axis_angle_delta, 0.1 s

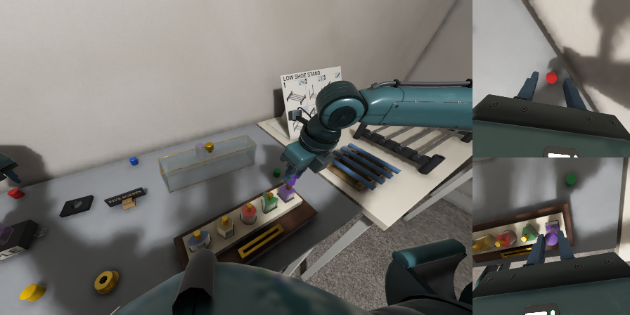R 363 -213 147, 16 6 -99, 34 -94 0, 25. L 559 658 59, 21 36 -91, 87 -48 1, 49. Base. Camera 112 -15 459, 74 -14 -66, -18 -98 0

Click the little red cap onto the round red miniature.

right position: 0.0 0.0 0.0; gripper: 0.0
left position: 0.1 -0.1 -0.3; rotation: -0.11 -0.73 -0.67 0.1
base: 0.0 0.0 0.0
